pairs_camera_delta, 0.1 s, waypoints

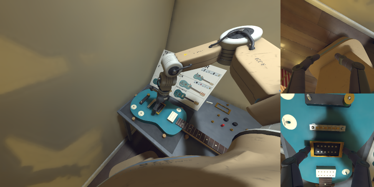R 126 85 608, 1 65 76, 65 -58 49, 87, tips 0 -54 146, 0 50 146. L -321 726 577, 0 66 75, 22 -73 64, 40, tips 0 28 146, 0 -28 147. Base. Head -20 49. Camera 1343, 0 -66 -75

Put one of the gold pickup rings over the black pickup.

R: position x=+0 y=+6 z=+6 rotation rx=-0.6 ry=-0.3 rz=-0.2 grip=-14 thumb thumb_x=+0 thumb_y=+6 thumb_z=+1 index index_x=+0 index_y=-11 index_z=+0 | L: position x=+0 y=+0 z=+0 grip=+1 thumb thumb_x=+0 thumb_y=+0 thumb_z=+0 index index_x=+0 index_y=+0 index_z=+0 | base forward=+0 left=+0 turn_left=+0.0 | head pan=+0.2 tilt=+0.0
